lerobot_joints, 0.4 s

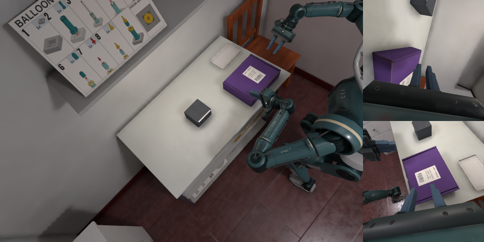R joints 95 42 -82 90 115 -67 -33, 527 -87 218, 12 63 -77, 98 -19 1, 35. L joints 63 55 -77 142 3 -85 -8, 467 169 161, 94 -3 -34, 34 0 94, 13. Torso joints 277. Base. Camera 138 767 1247, 43 -19 -88, -72 -67 -20
{"right_j1.pos": 95.0, "right_j2.pos": 42.5, "right_j3.pos": -81.8, "right_j4.pos": 90.1, "right_j5.pos": 114.6, "right_j6.pos": -67.2, "right_j7.pos": -33.3, "right_grip.pos": 32, "left_j1.pos": 62.7, "left_j2.pos": 54.8, "left_j3.pos": -77.1, "left_j4.pos": 142.2, "left_j5.pos": 3.5, "left_j6.pos": -85.5, "left_j7.pos": -7.7, "left_grip.pos": 12, "t1.pos": 276.9, "forward.pos": 0.0, "left.pos": 0.0, "turn_left.pos": 0.0}

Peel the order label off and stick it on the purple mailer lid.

{"right_j1.pos": 95.0, "right_j2.pos": 42.4, "right_j3.pos": -81.8, "right_j4.pos": 90.1, "right_j5.pos": 114.5, "right_j6.pos": -67.2, "right_j7.pos": -33.2, "right_grip.pos": 32, "left_j1.pos": 63.9, "left_j2.pos": 58.5, "left_j3.pos": -75.6, "left_j4.pos": 142.6, "left_j5.pos": 9.2, "left_j6.pos": -81.7, "left_j7.pos": -9.5, "left_grip.pos": 19, "t1.pos": 277.0, "forward.pos": 0.0, "left.pos": -0.1, "turn_left.pos": 0.0}
